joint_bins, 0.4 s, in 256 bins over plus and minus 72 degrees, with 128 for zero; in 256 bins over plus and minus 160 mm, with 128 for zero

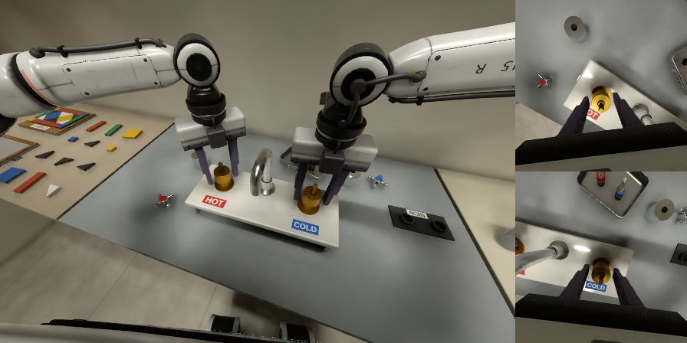R joints 121 29 -112 110 -66 76 81, 396 -100 110, 0 0 -100, -13 -99 0, 57. L joints 102 33 -92 101 100 -93 -83, 445 125 110, 0 0 -100, 49 -87 0, 57. Torso joints 273. Base. Camera 150 7 442, 69 6 -73, 9 -100 0

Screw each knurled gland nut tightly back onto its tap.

119 131 139 128 122 136 40 114 132 128 123 128 131 131 218 114 128 128 128 128
